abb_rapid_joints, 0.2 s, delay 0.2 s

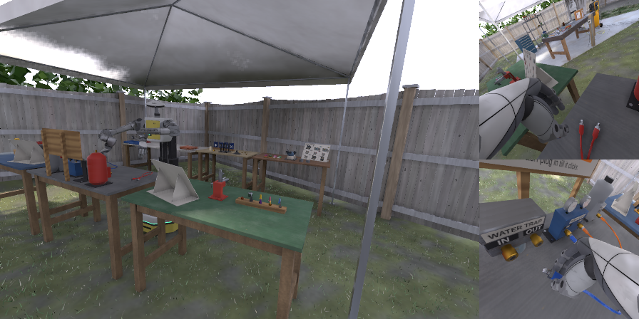R joints 60 38 -62 91 -135 97 -53, 632 -127 128, 6 27 -96, 41 -88 -22, 12, tips 16 37 134, 26 65 135, 7 66 135, -11 47 60. L joints 62 64 -64 124 -133 104 -49, 538 270 223, 17 -10 -98, -50 -86 0, 28, tips 15 -29 134, 25 -73 135, 7 -73 135, -11 -43 71. Torso joints 834. Base. Camera 1855 1883 586, -90 -40 -19, -41 91 4
T_ROB_R: MoveAbsJ [60.2,38.4,-61.6,90.8,-134.9,97.4,-52.6], vmax, fine, tool0;
T_ROB_R: g_MoveTo 12.2;
T_ROB_R: Set_thumb [16.4,37.2,133.8];
T_ROB_R: Set_index [26.1,65.1,135.4];
T_ROB_R: Set_middle [7.1,65.9,134.8];
T_ROB_R: Set_ring [-10.7,47.1,60.2];
T_ROB_L: MoveAbsJ [62.3,64.4,-64.3,123.6,-133.0,104.0,-48.7], vmax, fine, tool0;
T_ROB_L: g_MoveTo 28.2;
T_ROB_L: Set_thumb [15.0,-28.6,134.0];
T_ROB_L: Set_index [25.2,-73.1,135.4];
T_ROB_L: Set_middle [6.7,-72.9,135.1];
T_ROB_L: Set_ring [-10.7,-43.3,71.3];
Set_torso [834.2];
Set_base [0.0,0.0,0.0];

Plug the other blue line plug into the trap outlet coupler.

T_ROB_R: MoveAbsJ [57.3,37.4,-54.7,85.4,-129.8,100.7,-45.1], vmax, fine, tool0;
T_ROB_R: g_MoveTo 0.0;
T_ROB_R: Set_thumb [16.4,54.2,127.8];
T_ROB_R: Set_index [24.1,55.2,131.4];
T_ROB_R: Set_middle [6.1,57.9,130.8];
T_ROB_R: Set_ring [-10.7,47.2,60.3];
T_ROB_L: MoveAbsJ [62.2,64.4,-64.4,123.6,-133.2,103.9,-48.7], vmax, fine, tool0;
T_ROB_L: g_MoveTo 28.1;
T_ROB_L: Set_thumb [14.6,-27.8,134.4];
T_ROB_L: Set_index [25.9,-73.8,136.2];
T_ROB_L: Set_middle [6.6,-72.7,135.1];
Set_torso [835.5];
Set_base [0.1,0.0,0.0];
